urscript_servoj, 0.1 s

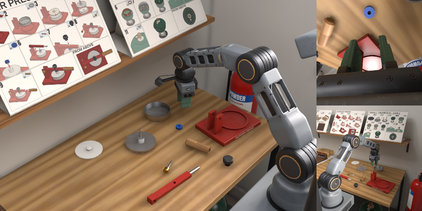R joints 9 37 79 0 64 -66, 586 -84 132, -1 0 -100, 84 -55 -1, 34. Torso joints 501. Base. Camera -263 987 1068, 55 -60 -57, -74 -68 0
servoj([0.1592, 0.6404, 1.3852, 0.0017, 1.1224, -1.1499])
rq_move(162)
set_torso([0.501])
set_base([0.000, 0.000, 0.0000])

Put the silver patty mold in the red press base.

servoj([0.1257, 0.8148, 1.1615, 0.0052, 1.1702, -1.2517])
set_base([0.000, 0.000, 0.0003])
